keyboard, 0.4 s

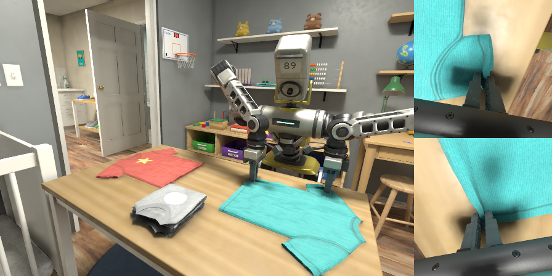R 184 349 725, 0 100 0, -55 0 -84, 9. L 429 349 656, 0 100 0, 55 0 84, 9. Base. Camera 1143, 1 26 97, 100 -2 0

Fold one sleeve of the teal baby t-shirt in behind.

R> a2 s4 x2 L> a4 s4 x1
